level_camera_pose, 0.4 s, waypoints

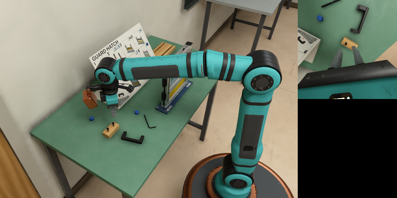R -157 844 823, 1 100 0, 21 0 -98, 32. Camera 977, 0 68 73, 100 0 0
R461711456501600500521500402032

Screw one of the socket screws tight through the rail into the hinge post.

R453721449500600500543500410032
